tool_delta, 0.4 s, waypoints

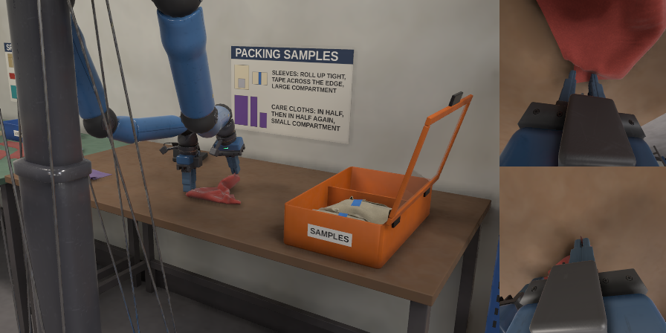R -49 491 1732, 21 93 30, 93 -10 -34, 3. L -210 544 1686, 0 100 0, -31 0 -95, 27. Base. Camera 560, 0 27 96, 100 0 0

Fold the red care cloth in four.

R500500500500500500497 L500501504500500500500 B500500500
